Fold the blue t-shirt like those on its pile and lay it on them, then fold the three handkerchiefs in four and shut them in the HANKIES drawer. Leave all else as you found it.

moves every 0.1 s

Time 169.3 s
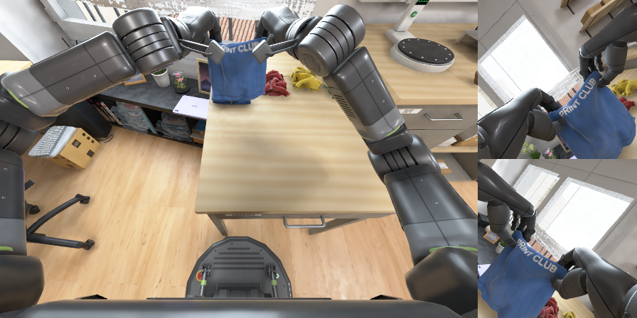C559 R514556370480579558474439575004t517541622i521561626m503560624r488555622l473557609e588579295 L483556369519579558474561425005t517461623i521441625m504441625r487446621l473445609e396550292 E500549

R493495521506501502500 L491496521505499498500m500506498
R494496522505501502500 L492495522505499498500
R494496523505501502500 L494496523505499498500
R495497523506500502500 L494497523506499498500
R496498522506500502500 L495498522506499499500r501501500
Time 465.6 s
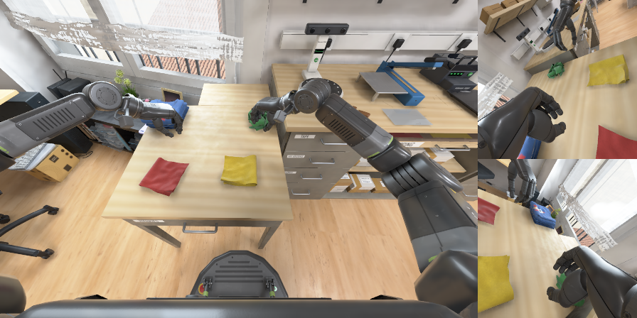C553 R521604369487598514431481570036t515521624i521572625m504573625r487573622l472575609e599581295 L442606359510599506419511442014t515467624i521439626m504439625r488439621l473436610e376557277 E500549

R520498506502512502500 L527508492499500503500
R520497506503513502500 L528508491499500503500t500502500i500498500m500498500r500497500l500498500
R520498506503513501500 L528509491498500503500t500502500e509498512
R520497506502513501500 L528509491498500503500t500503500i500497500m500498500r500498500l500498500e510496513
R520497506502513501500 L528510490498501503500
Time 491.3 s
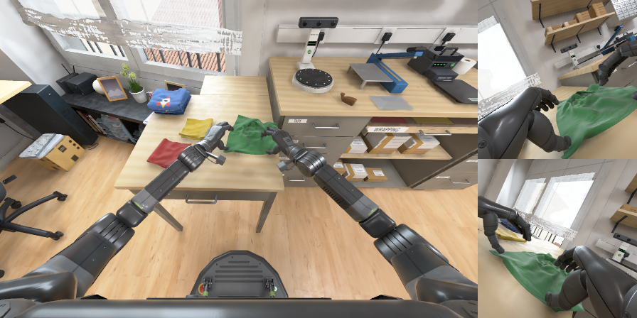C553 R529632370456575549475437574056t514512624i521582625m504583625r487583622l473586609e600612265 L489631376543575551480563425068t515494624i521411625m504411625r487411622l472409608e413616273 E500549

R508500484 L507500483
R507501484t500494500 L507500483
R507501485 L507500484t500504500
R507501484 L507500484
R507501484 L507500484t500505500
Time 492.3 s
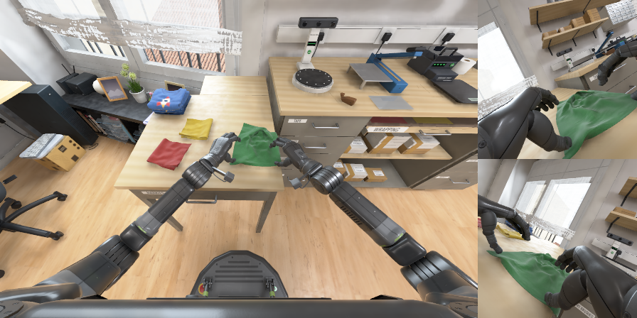C553 R537632355456575549475437574057t515511624i521582625m504583625r487583622l473586609e608612250 L496631360543575551480563425069t515495625i521411625m504411625r487411622l472409608e417624261 E500549

R504501490 L504501490
Rt499494500
R500501498
R500501500 L500501500
hold
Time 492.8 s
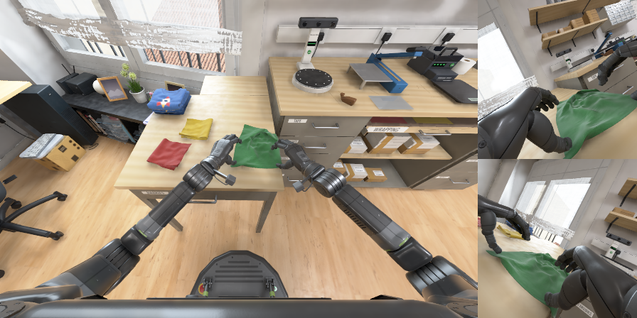C553 R538632353456575549475437574057t515511624i521582625m504583625r487583622l473586609e610611248 L497631358543575551480563425070t515496624i521411625m504411625r487411622l472409608e418625259 E500549

hold
hold
hold
hold
hold
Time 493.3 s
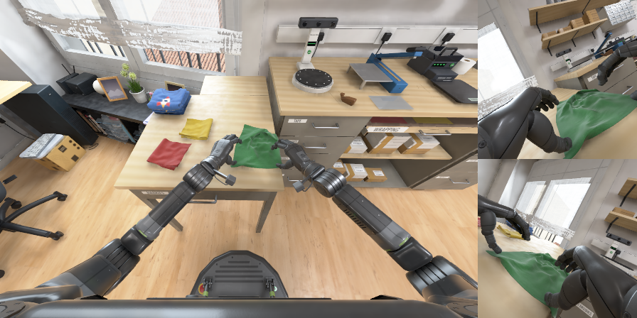C553 R538632353456575549475437574057t515511624i521582625m504583625r487583622l473586609e610611248 L497631358543575551480563425070t515496624i521411625m504411625r487411622l472409608e418625259 E500549

hold
Lt499503500
hold
R500501497 L499501498
R500501494 L499501494
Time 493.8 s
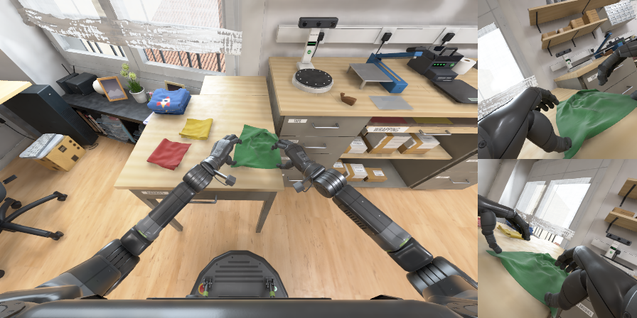C553 R538632353456575549475437574057t515511624i521582625m504583625r487583622l473586609e610611247 L497631357543575551480563425069t515495624i521411625m504411625r487411622l472409608e418625259 E500549

R499501489 L499501490
R499501485 L499501486t500504500
R499501483 L499501483
R499501482 L499501482
R498501482 L498501483e496502486
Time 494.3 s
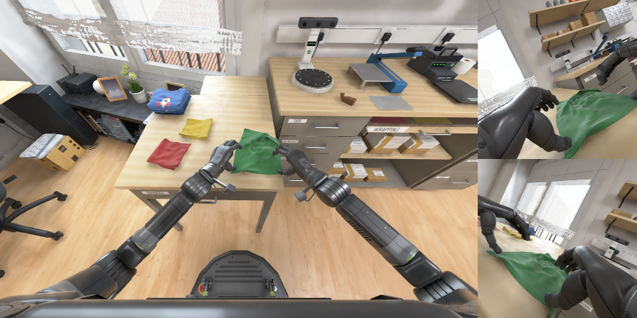C553 R538632345456575549475437574057t515511624i521582625m504583625r487583622l473586609e610612241 L497631349543574551480563425069t515495625i521411625m504411625r487411622l472409608e417627253 E500549

R498501483 L498501483t500505499e496502487
R498501483 L499501484e497502486
R499501483 L499501483e499503485
R499501483t500494499 L499501483e499502484
R499501483 L499501483e499502485
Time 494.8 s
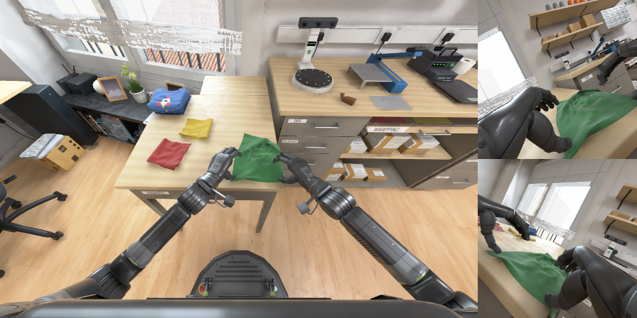C553 R537632336456575549475437574057t515510624i521582625m504583625r487583622l473586609e610613232 L496631340543575551480563425070t515496624i521411625m504411625r487411622l472409608e416628245 E500549

R499501485 L499501486e499501487
R499501488 L499501489e499501489
R498497495t500495500 L500497495e499500496
R497491502 L501492502e500499506
R495490516t500498501 L503490514t500502500e503499517
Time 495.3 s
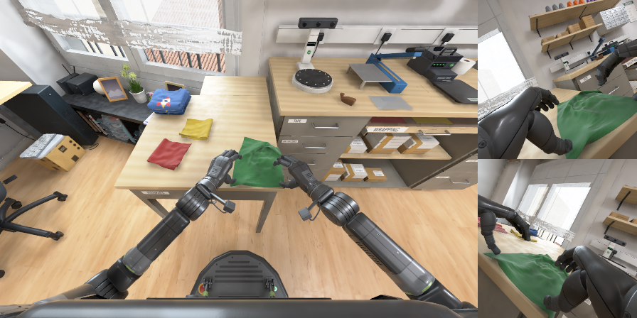C553 R537630333456575549475437574062t515505624i521582625m504583625r487583622l473586609e610613228 L497629337543575551480563425074t515500624i521411625m504411625r487411622l472409608e415629242 E500549

R492494530t500503501 L506494526t500497501e508499526
R490498539t500505500 L509498533e511498530
R490499541t500505500 L509499534e512496530
R493500531 L507500526t500498500e510496522
R495502517t500501500 L504503514e506498511
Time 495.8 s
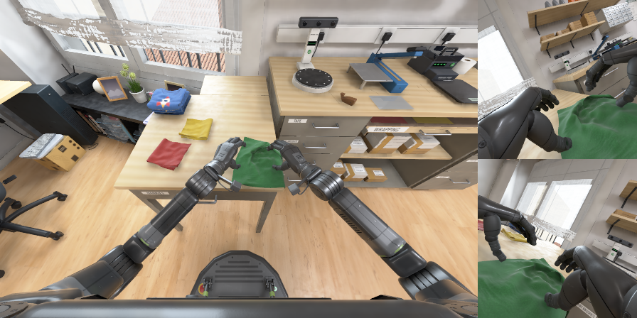C553 R533629350456575549475437574057t515511624i521582625m504583625r487583622l473586609e606615245 L501628352543575551480563425070t515496625i521411625m504411625r487411622l472409608e420627255 E500549

R498505505 L501505505
R498507501 L500507501
R499506498 L500506498
R499503495 L499503495
R500500490 L499501490
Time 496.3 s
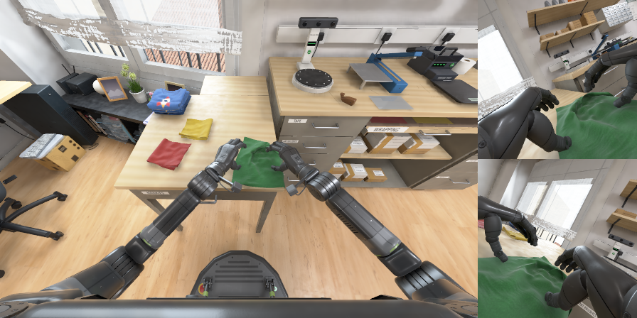C553 R532632350456575549475437574056t515512624i521582625m504583625r487583622l473586609e605616245 L501631351543575551480563425068t515494625i521411625m504411625r487411622l472409608e421628255 E500549

R500500486 L499501486t500502500
R499500483 L500500483
R499500483 L500500483
R499500484t500498500 L499500484t500504500
R499500484 L499500484
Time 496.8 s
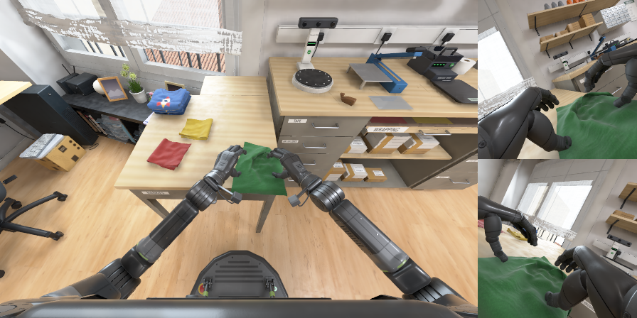C553 R532632342456575549475437574056t515512624i521582625m504583625r487583622l473586609e605617238 L501631343543575551480563425068t515494625i521411625m504411625r487411622l472409608e421629248 E500549

R499499484t500497500 L499500484t500504499
R499499484 L500500484
R500500484 L499501484t500504499
R499500484 L499500484
R499500486t501498501 L499500486
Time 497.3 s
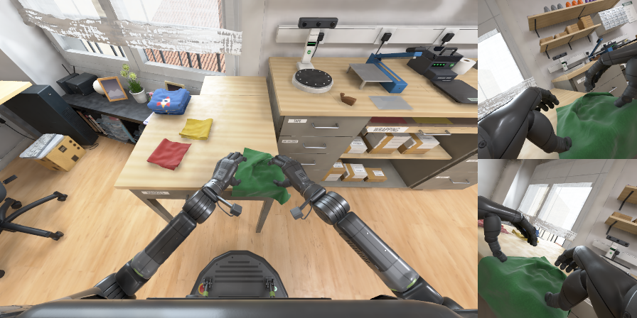C553 R532632333456575549475437574056t515511624i521582625m504583625r487583622l473586609e606617230 L501631334543575551480563425070t515496624i521411625m504411625r487411622l472409608e420631240 E500549

R499500489 L500500489t499504500
R499500494 L500500494
R499500498t500497500
hold
L499501501
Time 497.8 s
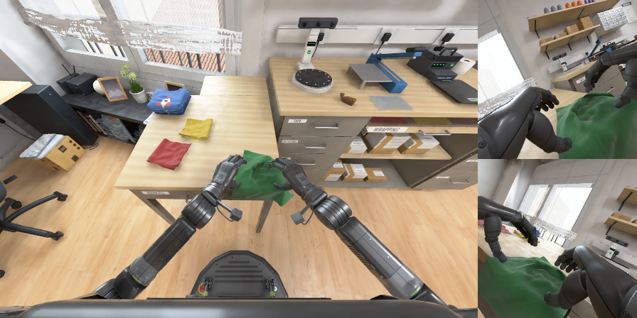C553 R532632330456575549475437574056t515511625i521582625m504583625r487583622l473586609e606616226 L501631332543575551480563425070t515496624i521411625m504411625r487411622l472409608e420631237 E500549

hold
Rt500497500
hold
hold
Rt499496499
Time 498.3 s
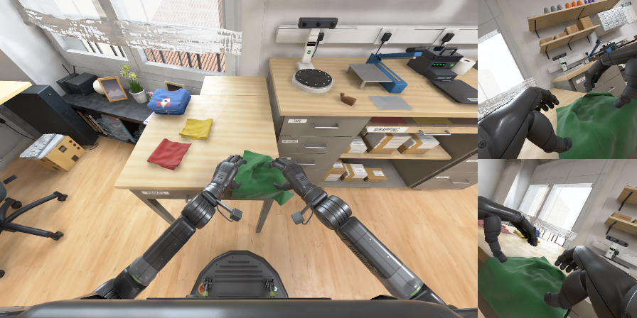C553 R532632330456575549475437574056t515511625i521582625m504583625r487583622l473586609e606616226 L501631332543575551480563425070t515496624i521411625m504411625r487411622l472409608e420631237 E500549

hold
Lt500503500
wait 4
Rt499498500
hold
Lt499503500
Rt500498501
hold
hold
R498501502 L498501503
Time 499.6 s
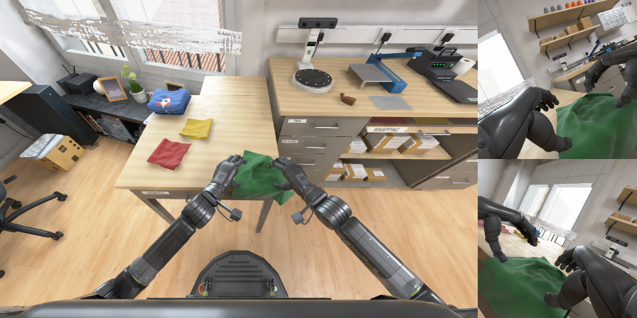C553 R532632330456575549475437574057t515511625i521582625m504583625r487583622l473586609e606616227 L501631332543575551480563425070t515496625i521411625m504411625r487411622l472409608e420631237 E500549

R496501504 L496501505
R493501507 L492501508
R489501509 L489501510
R488501510 L488501512
R487501509 L488501512
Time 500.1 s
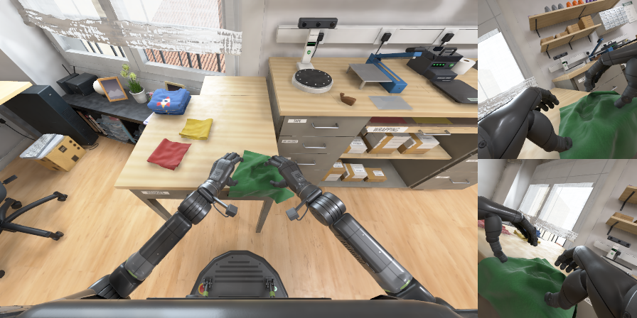C553 R529632333456575549475437574057t515511625i521582625m504583625r487583622l473586609e603619230 L498631335543575551480563425070t516496625i521411625m504411625r487411622l472409608e417630240 E500549

R488501509 L488501512e489495509
R488501510t500498499 L488501512e489495509
R488501510 L488501512t498503499e490495508
R488501510 L488501511e491495507
R488500510 L488501511t497503499e491495507
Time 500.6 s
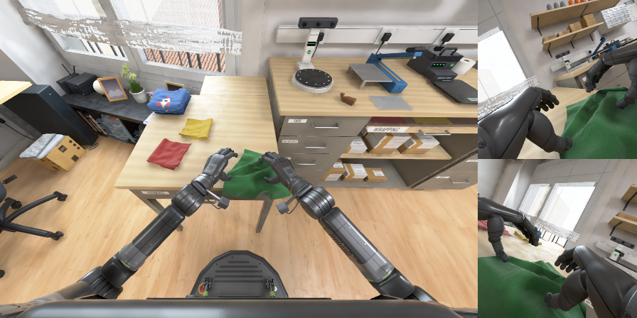C553 R523632338456575549475437574057t515510624i521582625m504583625r487583622l473586609e597623235 L492631340543575551480563425070t516496624i521411625m504411625r487411622l472409608e412627244 E500549

R488500509 L488501511e491495507
R488500509 L488501512e491494507
R489500509 L488501512e491494507
R490500509t500499501 L489501511t497502500e493495506
R492500507 L491501509e494496505
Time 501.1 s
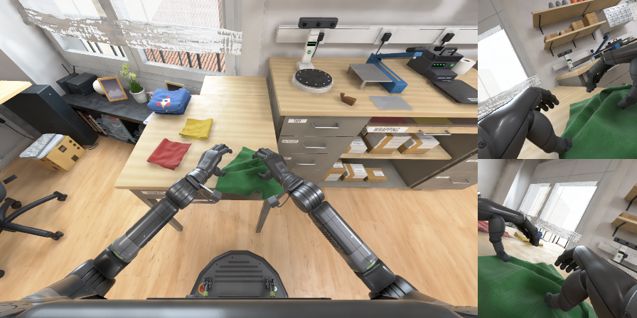C553 R517632342456575549475437574057t515510624i521582625m504583625r487583622l473586609e592625240 L487631345543575551480563425070t515496624i521411625m504411625r487411622l472409608e407624247 E500549

R495500504 L494501506e496497503
R498501502 Le499499501
hold
Lt498503500
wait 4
Lt499503500
hold
Rt500498499
Lt499504500
hold
Lt499504499
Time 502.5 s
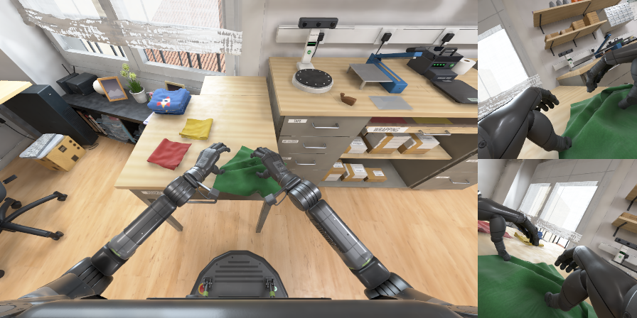C553 R516632343456575549475437574057t515511624i521582625m504583625r487583622l473586609e590626241 L485631347543575551480563425070t515495624i521411625m504411625r487411622l472409608e406623248 E500549

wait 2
R500500503t499498501 L500501503
R501500507 L501501505
R502500510 L501501507
R502501512 L502501509
R502501514t499499500 L502501510
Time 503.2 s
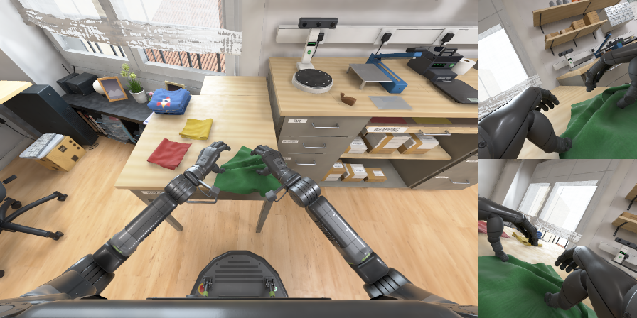C553 R517632346456575549475437574057t515510625i521582625m504583625r487583622l473586609e591625244 L486631349543575551480563425071t515497624i521411625m504411625r487411622l472409608e407623250 E500549

R502501513 L502501510
R502501511 L501501508
R502500508 L501501506t498502500
R501500505 L501501504
hold
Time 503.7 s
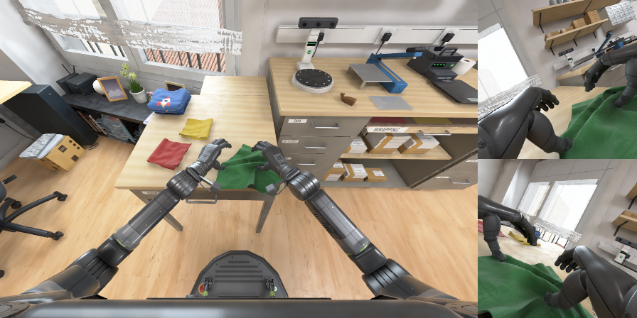C553 R517632351456575549475437574057t515511625i521582625m504583625r487583622l473586609e591624248 L486631352543575551480563425070t515496624i521411625m504411625r487411622l472409608e408623253 E500549

hold
Lt499502500
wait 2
L499501498t499502500
L499501495
Rt498498499 L499501493
L499501493
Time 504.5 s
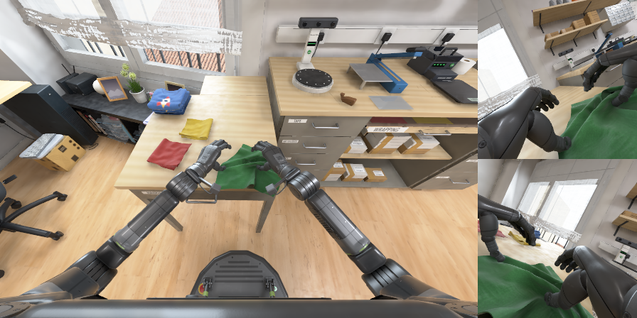C553 R517632351456575549475437574057t515511624i521582625m504583625r487583622l473586609e591624248 L486631350543575551480563425069t514495625i521411625m504411625r487411622l472409608e407623251 E500549

L499501493
L499500493
Lt500505500
L500500498
Rt499499501 Lt500505499
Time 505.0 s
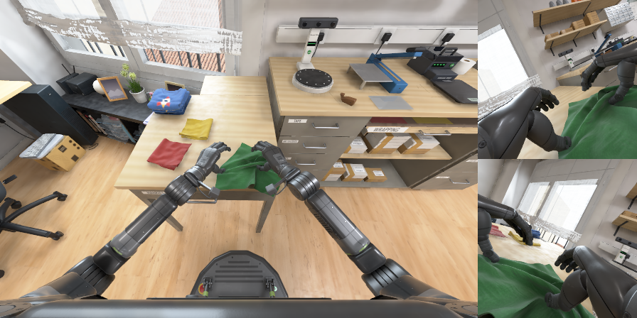C553 R517632351456575549475437574057t515510624i521582625m504583625r487583622l473586609e591624248 L486631348543575551480563425069t514495625i521411625m504411625r487411622l472409608e407624249 E500549

L500501500
R500499500 L500500500t500505499
R500493500 L500495500
R500486498t500498500i500501500r500501500 L500490498
R502484491502502499500t501499500 L499488493502499501500t500501500
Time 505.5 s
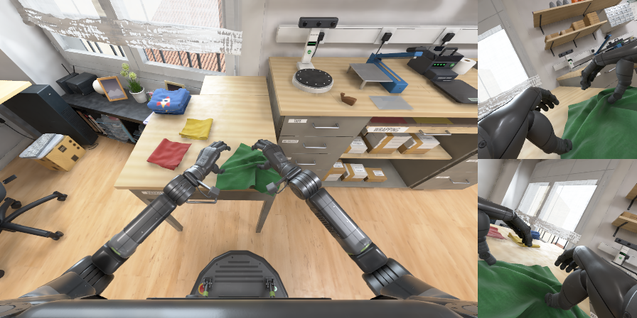C553 R518628350456575550475437574058t514510625i521583625m504583625r487583622l473586609e592624248 L485629347543575551480563425073t514499624i521411625m504411625r487411622l472409608e406623249 E500549

R503486482503504499500m500501500l500501500 L497491486503499501500t501498500r500501500l500501501
R506490469504506499500i500501500 L497493474503499500500t501493501i500502500m500501500r500506500l500505501
R509493459504507499500m500502500r500501500l500501500 L495496465504498501500t500496500r500501500l500501501e498504463
R511495450504508499500i500501500 L495498457505498501500t500495501
R511496448505508499500t500499500i500502500r500502500l500501500 L495499456505498501500t500492500i500504500m500503500r500498500
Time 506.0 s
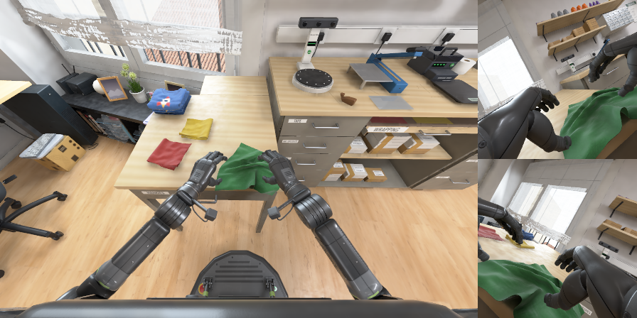C553 R522624331464572559483432572060t515509625i521584625m504585625r487585622l472587609e586628226 L483626330540571558481568429066t515493625i521413625m504412625r487412622l472410609e406625233 E500549

R511498451505509498500 L495499459504498501500t500499500i500501500m500501500
R510500458505508498500m500501500l500501500 L495500466504498501500r500501500l500501500
R508506466505508498500t500499500 L496505473505498500500m500501500
R506514473505508499500t500498500i500501500m500502500r500501500l500501500 L497510479505498500500t500501500i500501500r500502500l500502500
R504520481505507499500 L498515485505498500500i500501500r500501500
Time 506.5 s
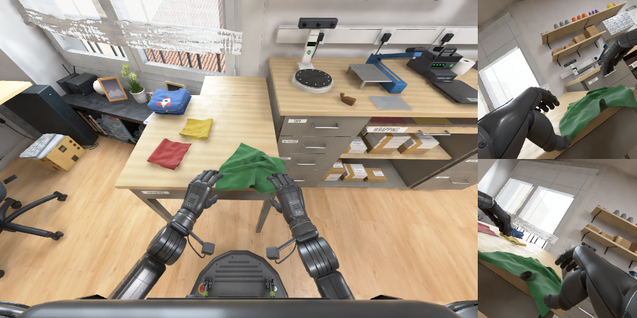C552 R527627312475567570491426567063t515508625i521586625m504586625r487586622l472589609e571622193 L481628315537566565483574435063t515492624i521414625m504414625r487413622l472412609e412624208 E500549

R503524487505507499500i500501500r500502500l500501500 L498517490505498501500i501500500r500502500
R502525493504507499500i500501500 L499520495505498501500t500495500i500502500m500501500r500501500
R501526496504506499500 L500521498504498501500t500499500i500501500m500502500r500501500l500501500
R500523498503504499500 L501519499503499500500t500495500i500503500
R500518500502503499500 L501514500502499500500t500501500i500501500m500501500
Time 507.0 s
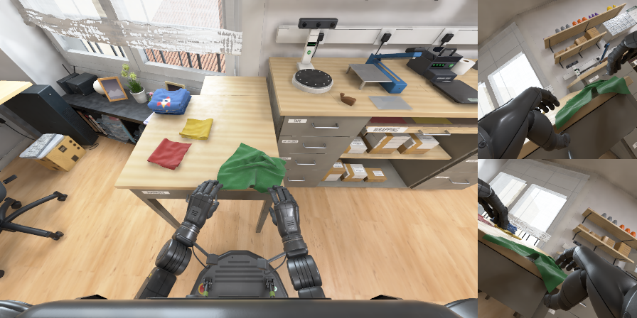C552 R528640309484561577496421562065t515507625i521587625m504587625r487588622l472589609e552617182 L480638313535561571484579440058t515489624i521416625m504416625r488415622l472413609e427623195 E500549

R500510501501502499500 L500508500
Li500499500
hold
hold
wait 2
R501500502 L501501503
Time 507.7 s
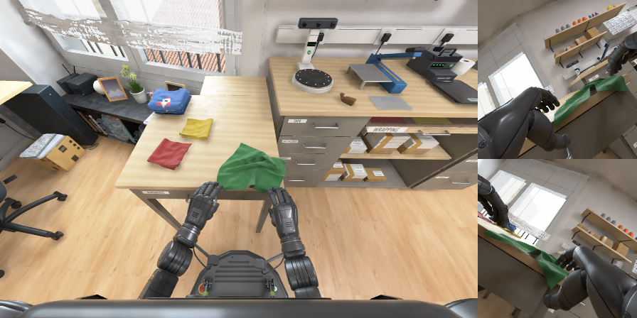C552 R528641309486561578496421561065t515507625i521587625m504587625r487588622l472589609e549617182 L480639313534561572484579440060t515490624i521416625m504416625r488415622l472413609e429623194 E500549

R501501502
R501501502
L501499501
hold
Lt500499500i500501500m500501500r500501500l500502500
R500500502 L503500506500498501500t500497500r500503500
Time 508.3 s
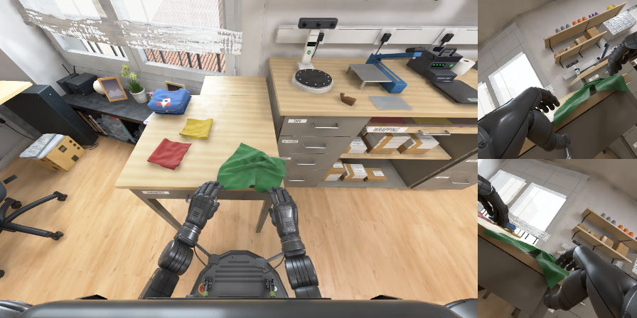C552 R529641309486561578496421561065t515507625i521587625m504587625r487588622l472589609e549617183 L481640313534561572484579440059t515490624i521416625m504416625r488415622l472414609e430623194 E500549

R500501504500501500500t500499500i500501500m500501500r500501500l500501500 L507500513500494503500t500499500r500501500
R500502506 L508500517500492504500t500499500r500504500l500502500
R500502508t500498500m500502500 L507501516500492504500t500493500i500504500m500503500r500504500l500503500
R500503508500501500500i500501500e502505506 L505502513499494503500t500497500i500503500r500503500l500503500
R500502508r500501500l500501500e501504506 L502502512t500497500m500502500r500504500l500503500
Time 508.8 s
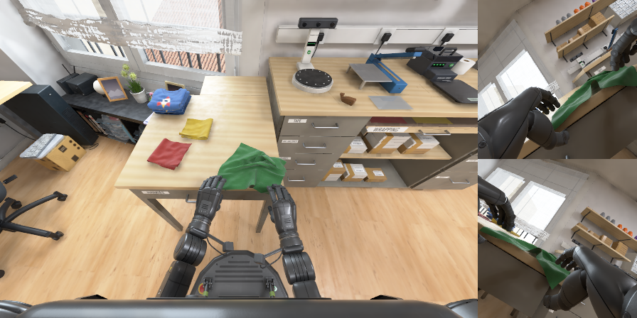C552 R528643312487561578498421561068t515505625i521588625m504589625r487589622l472590609e548619185 L483640321521563575487577438051t515485625i521419625m504419626r488420622l472418609e443626197 E500549

R499502508e498504506 L501503510t500501500m500501500r500501500l500501500
R499502508499501499500i500501500l500502499e497503506 L500504508499500500500t500499500i500501500r500502500l500501500
R500502508 L500507505t500491499i500505500m500503500l500501500
R500500508500501500500 L500509502499500500500t501483497i500509499m500505499
R500500508l501500500 L500508498t500501500i500502500m500503500
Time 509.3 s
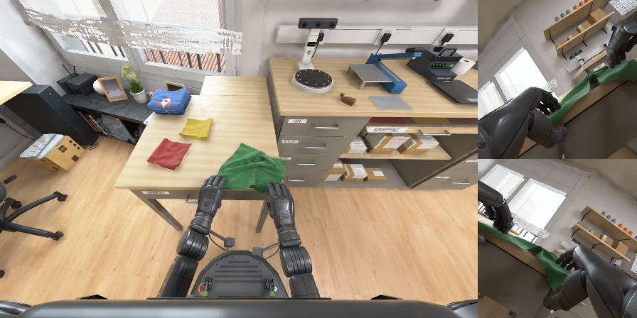C552 R528644316488561578498421561069t515505625i521589625m504589625r487589622l472592608e547621189 L484644323521564574487577437036t515475623i521424625m504422625r488422622l472420609e444628200 E500549

R500500507500501500500l501499501 L500503493t500506501
R500500507 L500502490
R500499508500501500500l500499500 L500501491
R500499508500502499500l500501500 L500501494t500501500
R500500507 L500501496t500501500i500500499r500499500l500499500
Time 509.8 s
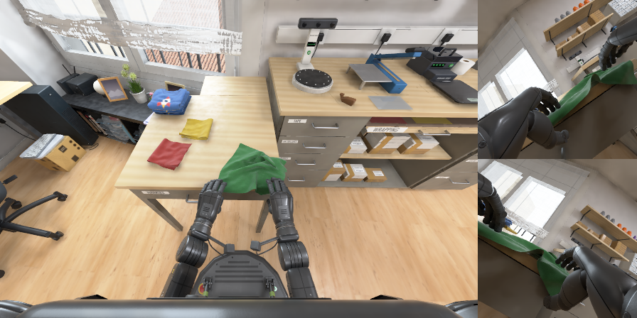C552 R528644320491561578499421561069t515505625i521589625m504589625r487589622l473589609e544623192 L484644319521564574487577437047t515483625i521422626m504421626r488422622l472420609e446626196 E500549

R499500507500501500500l499503499 L500500498500500500500t500503500i500498500m500499499r500497500l500497500
R500499507500501500500 L500498500501500500500i500497500
R500499505e501502503 Li500498500
R500500503e504502501
Re505501500
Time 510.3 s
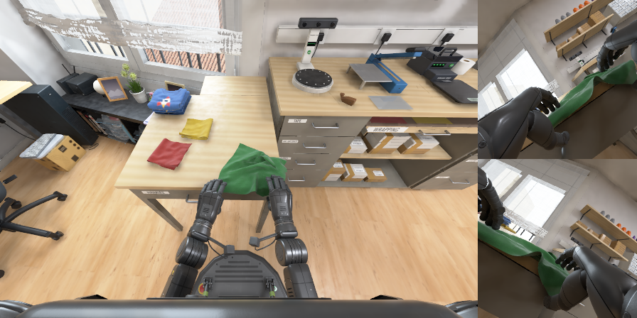C553 R528643322491561579499421561069t515505625i521589625m504589625r487589622l473589609e544624194 L484644319521563575487577438051t515486625i521419625m504420625r488419622l472417609e447625195 E500549

L500499501
hold
Re505501499
hold
Re507501500
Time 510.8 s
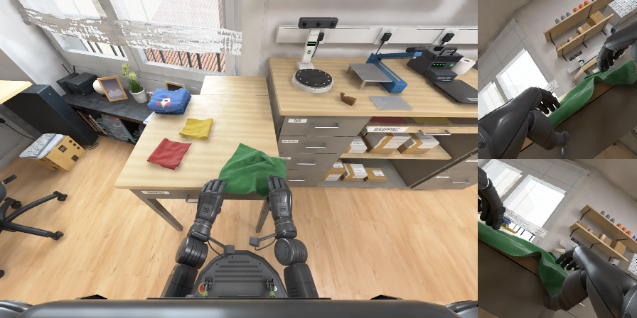C553 R528643322491561579499421561069t515505625i521589625m504589625r487589622l473589609e546624194 L484644319521563575487577438051t515486625i521419625m504420625r488419622l472417609e447625195 E500549

Re508500500
Re509501500
Re510501500
Re512501501
Re515501502
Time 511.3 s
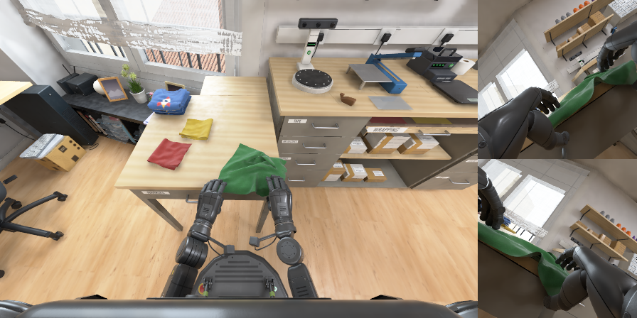C552 R528643322491561579499421561069t515505625i521589625m504589625r487589622l473589609e550625195 L484644319521563575487578438051t515486625i521419625m504420625r488419622l472417609e447625195 E500549

Re520503503
Re527503505
Re535503510
R500499501e543503515
R500500502e538502516 L500499501501500500500t500504500i500497501m500497501r500497500l500497500
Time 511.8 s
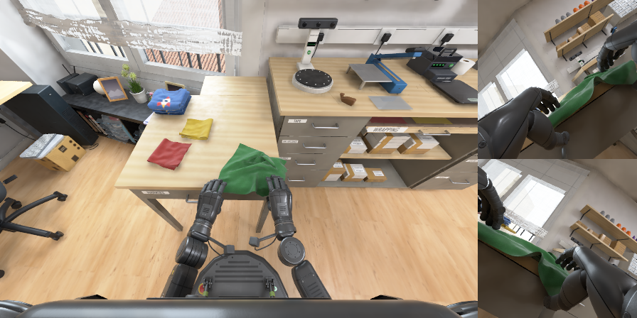C552 R528643322492561579499421561069t515505625i521589625m504589625r487589622l473589609e566626199 L484644319521563575487578438051t515486625i521419625m504420625r488419622l472417609e447625195 E500549

R500499504e518502511 L500497502
R500499506500501500500e503502507 L500496504502500499500t500504500i500497500m500496500r500496500
R499499507e501502506 L500497507502500499500r500498500l500498500
R499499506500501500500e502502506 L500498510502500499500t500502500i500498500m500498500r500498500l500498500
R500499505e500502504 L500498514503500500500
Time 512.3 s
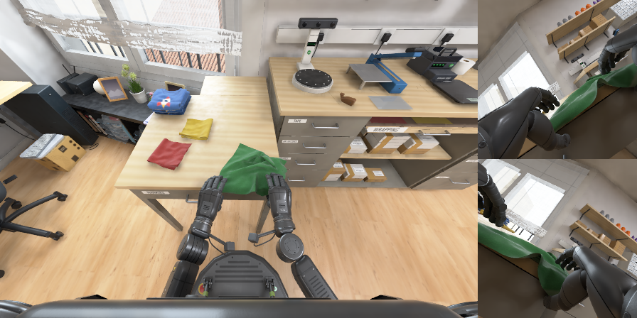C553 R528643325493561579500421561069t515505625i521589625m504589625r487589622l473589609e571627204 L484642322522560577488580441060t515491625i521415626m504415625r488415622l472413609e448626197 E500549

R500499504e499501502 L499498513i500499500m500499500
R500498502500501500500e499500501 L499499507
hold
L500500501
L500500501
R499501501t500498500i500502500m500502500r500502500l500503499 L500500502
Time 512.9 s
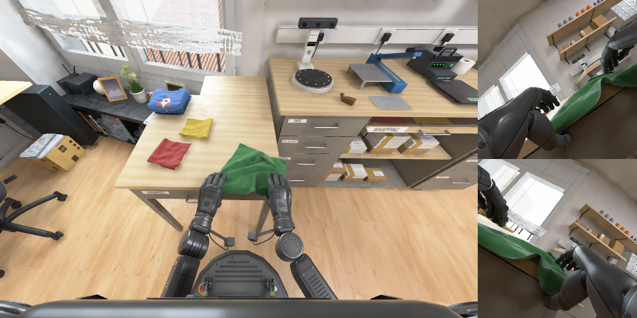C552 R528643325493561579500421561069t515505625i521589625m504589625r487589622l473589609e571628205 L484642324522559578487581442061t515491625i521415625m504415625r487414622l472412609e449627200 E500549

R500502499 L500500503500500499500
R500503498t500496500i500504500m500504500r500504500l500505498 L500500505501500499500
R500504497 L500500506
R500504498501500500500t500495500i500504500m501505500r500504500l499505498 L500500506e497502505
R500503499 L500500506501500500500e496502505
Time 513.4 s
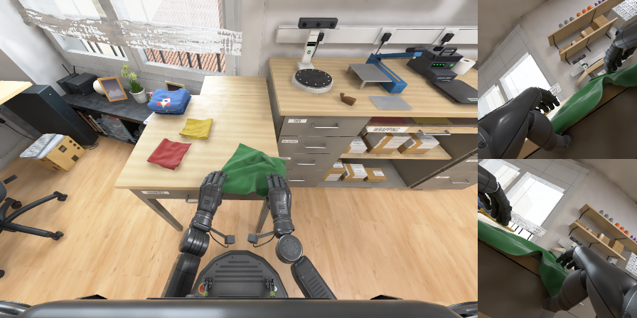C552 R528644324493561579501421561078t515501625i521593625m504593625r487594622l473593608e572627204 L484642326522558578488581443063t515493625i521415625m504415625r487414622l472412609e449628201 E500549

R500502501t500497500i500503500r500503500l499504498 L500501506e499502504
R501501504501500500500m500501500 Le501501502
R501501507t500499500i500502500m500501500r500502500l500502499 Lt500496500
R500500511
R500499512501500500500t500499500m500502500 Lt499495500
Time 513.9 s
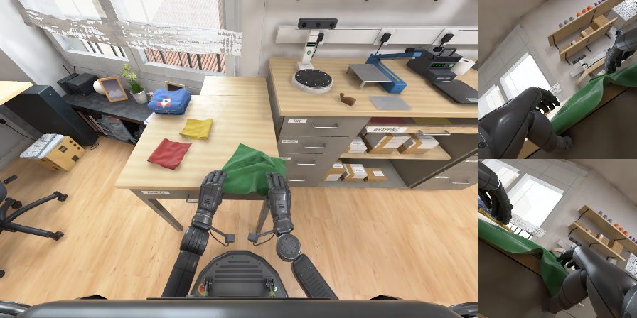C552 R528645326493559580500420559084t514497625i521597625m504596625r487597622l473596607e572628207 L484642327522558578488582443065t516495624i521415625m504415625r487414622l472412609e448628203 E500549

R500499511 Lt499494500
R500500508
Lt499493500
Rt501504500 Lt499493500
R500500504 Lt499492500
